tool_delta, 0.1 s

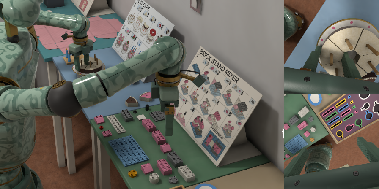R 74 742 1106, 0 100 0, 6 0 -100, 110. L -270 1015 1948, 0 100 -1, 65 0 76, 45. Base. Camera 1081, 0 51 86, 100 -1 0

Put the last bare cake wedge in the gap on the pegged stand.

R500500500 L499500503499499500511 B500500500
